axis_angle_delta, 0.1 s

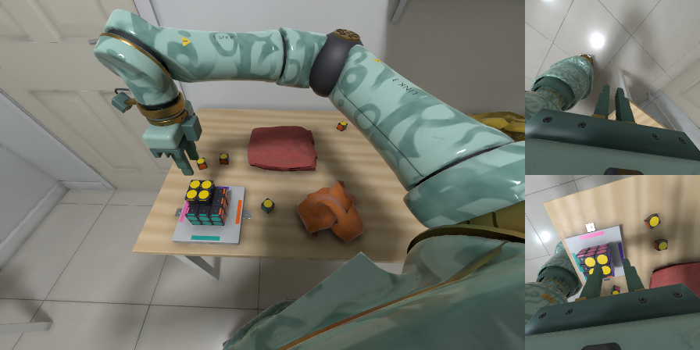R 514 -28 155, 0 0 -100, 85 -52 0, 36. L 373 312 183, -1 0 -100, 100 -8 -1, 12. Base. Head -30 52. Camera 203 -37 450, 53 -31 -79, -50 -87 0

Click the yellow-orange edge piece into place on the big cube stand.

right position: 0.0 0.0 0.2
left position: 0.0 0.0 0.0
base: 0.0 0.0 0.0
